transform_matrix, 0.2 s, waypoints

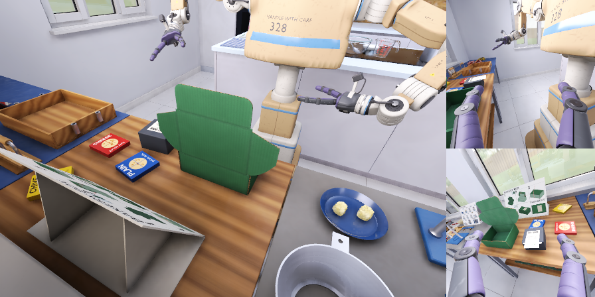R 344 -443 1099, 88 38 -29, 25 -88 -40, 126, tips 0 -74 146, 0 74 147. L 324 126 1024, -31 -95 -7, -95 31 -4, 126, tips 0 75 146, 0 -74 147. Base. Camera 1092 124 1319, -73 -31 -61, -40 92 2
right matrix: 0.407 0.248 0.879 0.344 -0.277 -0.883 0.378 -0.443 0.870 -0.398 -0.291 1.099; gripper: 0.126; thumb: 0.000 -0.074 0.146; index: 0.000 0.074 0.147
left matrix: -0.061 -0.949 -0.308 0.324 -0.054 0.312 -0.949 0.126 0.997 -0.041 -0.070 1.024; gripper: 0.126; thumb: 0.000 0.075 0.146; index: 0.000 -0.074 0.147
base: 0.000 0.000 0.000

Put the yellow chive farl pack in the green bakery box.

right matrix: 0.407 0.248 0.879 0.345 -0.277 -0.883 0.378 -0.443 0.870 -0.398 -0.291 1.099
left matrix: -0.061 -0.949 -0.308 0.325 -0.054 0.312 -0.949 0.126 0.997 -0.041 -0.070 1.024
